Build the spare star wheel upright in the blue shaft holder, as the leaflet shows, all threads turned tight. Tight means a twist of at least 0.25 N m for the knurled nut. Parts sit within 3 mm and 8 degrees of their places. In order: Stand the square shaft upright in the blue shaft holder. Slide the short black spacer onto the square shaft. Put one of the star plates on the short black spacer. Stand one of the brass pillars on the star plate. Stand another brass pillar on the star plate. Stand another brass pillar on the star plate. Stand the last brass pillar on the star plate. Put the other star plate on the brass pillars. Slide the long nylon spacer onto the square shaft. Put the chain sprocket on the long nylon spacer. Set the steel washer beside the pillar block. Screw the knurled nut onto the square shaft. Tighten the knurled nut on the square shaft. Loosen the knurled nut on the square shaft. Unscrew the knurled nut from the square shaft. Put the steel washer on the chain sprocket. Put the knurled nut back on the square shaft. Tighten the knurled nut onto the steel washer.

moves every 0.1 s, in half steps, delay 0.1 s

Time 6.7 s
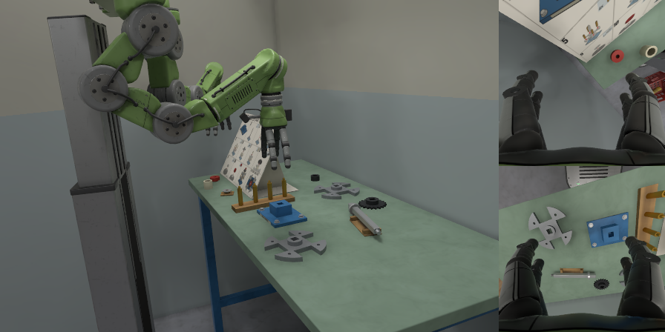C515 R513568526499600500486500599126t518426647i518574647m482574647r482426647e447532494 L460572701500600500462500407126t518574647i518426647m482426647r482574647e439529628

hold
hold
hold
hold
hold
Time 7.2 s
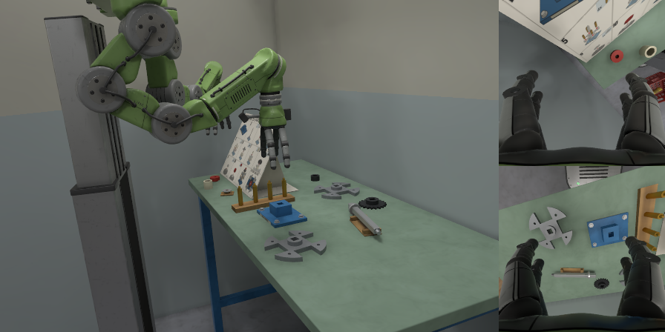C515 R512567526500600500486500599126t518426647i518574647m482574647r482426647e448532494 L460571701500600500462500407126t518574647i518426647m482426647r482574647e440528629

hold
hold
hold
R504506498500496500500t500502500i500499500m500499500r500501500 Lt500498500i500502500m500502500r500498500
R516514501500492500500t500507500i500493500m500493500r500507500 Lt500493500i500507500m500507500r500493500
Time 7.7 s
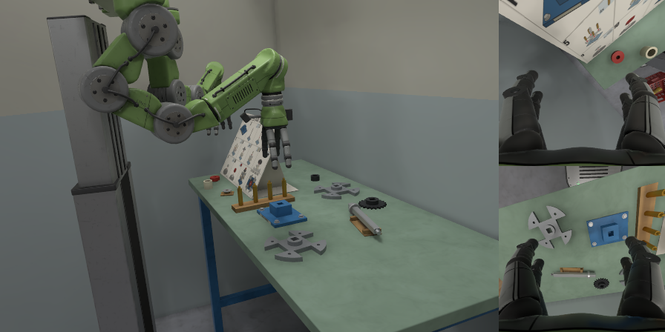C515 R512568526500600500486500599126t518426647i518574647m482574647r482426647e448532494 L460571701500600500462500407126t518574647i518426647m482426647r482574647e440529629

R524522502500486500500t500512500i500488500m500488500r500512500 Lt500488500i500512500m500512500r500488500
R532528503500480500500t500511500i500489500m500489500r500511500 Lt500489500i500511500m500511500r500489500
R538536501500474500500t500508499i500490499m500490499r500510499e525512510 Lt500491500i500511500m500511500r500489500
R544540500500466498500t500506500i500489500m500489500r500511500 Lt500494500i500511500m500511500r500489500
R548540500502460498500t500505500i500489500m500489500r500511500 Lt500496500i500511500m500511500r500489500
